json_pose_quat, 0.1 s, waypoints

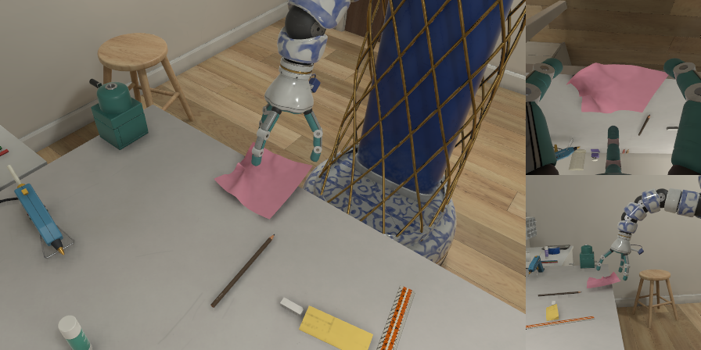R 595 -26 54, 29 2 -96, 43 89 14, 132, tips 0 -74 147, 64 37 147, -64 37 146. Camera 1129 370 618, -56 -46 -69, -64 77 1
{"arm": {"position": [0.595, -0.026, 0.054], "rotation": [0.141, 0.228, 0.962, 0.042], "gripper": 0.132, "thumb": [0.000, -0.074, 0.147], "index": [0.064, 0.037, 0.147], "middle": [-0.064, 0.037, 0.146]}}

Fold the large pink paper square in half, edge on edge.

{"arm": {"position": [0.602, -0.027, 0.019], "rotation": [0.134, 0.222, 0.965, 0.041], "gripper": 0.133, "index": [0.065, 0.037, 0.147], "middle": [-0.064, 0.037, 0.147]}}
